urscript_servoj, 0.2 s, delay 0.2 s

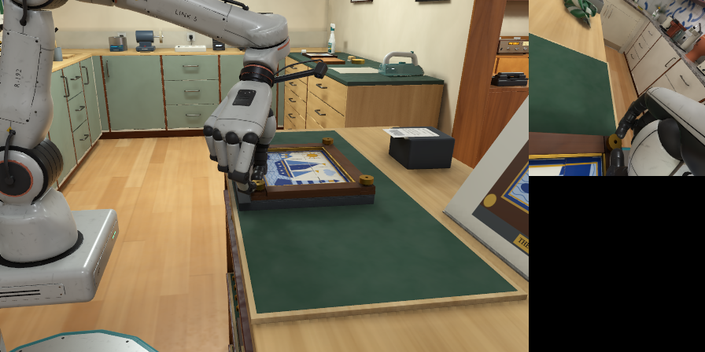R joints 1 7 103 -67 108 90, 502 -133 44, 2 0 -100, -48 -88 -1, 7, tips 20 47 154, 26 86 155, 9 64 89, -14 61 79, -31 59 72. Torso joints 330. Base. Camera 427 -855 346, 12 93 -36, 99 -13 1
servoj([0.0125, 0.1235, 1.7900, -1.1635, 1.8813, 1.5696])
rq_move(243)
set_thumb([0.020, 0.047, 0.154])
set_index([0.026, 0.086, 0.155])
set_middle([0.009, 0.064, 0.089])
set_ring([-0.014, 0.061, 0.079])
set_little([-0.031, 0.059, 0.072])
set_torso([0.330])
set_base([0.000, 0.000, 0.0000])

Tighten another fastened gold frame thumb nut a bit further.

servoj([0.0550, 0.2597, 1.6212, -1.1876, 2.1480, 1.6517])
rq_move(255)
set_thumb([0.026, 0.062, 0.147])
set_index([0.028, 0.073, 0.149])
set_middle([0.009, 0.065, 0.089])
set_ring([-0.015, 0.061, 0.079])
set_little([-0.030, 0.059, 0.072])
set_base([0.000, 0.000, 0.0001])
